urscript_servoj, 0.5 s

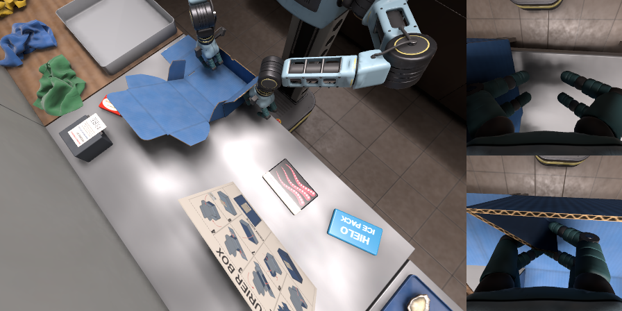R joints 115 26 -128 102 -71 62 151, 453 -104 852, -1 -1 -100, -5 100 -1, 0, tips 16 -2 126, 19 14 128, -19 5 120, -19 -6 121. L joints 108 49 -118 109 -78 66 145, 451 170 861, 0 -14 -99, -1 99 -14, 40, tips 19 29 113, 19 -27 113, -19 -27 113, -19 28 112. Torso joints 628. Base. Camera 790 436 1577, -19 -24 -95, -74 67 -2
servoj([2.0118, 0.4462, -2.2314, 1.7817, -1.2319, 1.0829, 2.6329]) # right
rq_move(255) # right
set_thumb([0.016, -0.002, 0.126]) # right
set_index([0.019, 0.014, 0.128]) # right
set_middle([-0.019, 0.005, 0.120]) # right
set_ring([-0.019, -0.006, 0.121]) # right
servoj([1.8904, 0.8504, -2.0642, 1.8975, -1.3586, 1.1542, 2.5279]) # left
rq_move(164) # left
set_thumb([0.019, 0.029, 0.113]) # left
set_index([0.019, -0.027, 0.113]) # left
set_middle([-0.019, -0.027, 0.113]) # left
set_ring([-0.019, 0.028, 0.112]) # left
set_torso([0.628])
set_base([0.000, 0.000, 0.0000])

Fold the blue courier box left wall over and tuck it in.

servoj([2.0127, 0.4362, -2.2291, 1.7807, -1.2348, 1.0661, 2.6707]) # right
set_thumb([0.019, 0.019, 0.112]) # right
set_index([0.019, -0.001, 0.122]) # right
set_middle([-0.020, -0.001, 0.117]) # right
set_ring([-0.019, 0.003, 0.115]) # right
servoj([1.8692, 1.0388, -2.0407, 1.9065, -1.2915, 1.1155, 2.3190]) # left
rq_move(162) # left
set_index([0.019, -0.032, 0.113]) # left
set_middle([-0.019, -0.031, 0.112]) # left
set_ring([-0.019, 0.029, 0.113]) # left
set_base([0.000, 0.000, -0.0002])
